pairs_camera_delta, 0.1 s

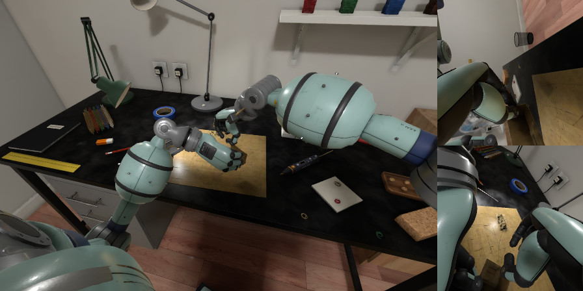R 22 -15 586, 0 76 65, -60 -52 61, 5, tips 18 32 107, 18 62 108, 7 43 74, -10 41 66. L 57 45 547, 69 12 72, -58 -50 64, 0, tips 17 -41 124, 18 -52 125, 6 -45 63, -10 -43 55. Camera 477, -1 -77 -64

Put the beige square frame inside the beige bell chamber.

R: position x=-2 y=-11 z=-6 rotation rx=-0.1 ry=+0.0 rz=+0.1 grip=+1 thumb thumb_x=+0 thumb_y=-1 thumb_z=+0 index index_x=+0 index_y=-1 index_z=+0 middle middle_x=+0 middle_y=+0 middle_z=+0 ring ring_x=+0 ring_y=+0 ring_z=+0 | L: grip=+1 thumb thumb_x=+4 thumb_y=-13 thumb_z=-4 index index_x=+1 index_y=+14 index_z=-6 middle middle_x=+0 middle_y=+0 middle_z=+0 ring ring_x=+0 ring_y=+0 ring_z=+1
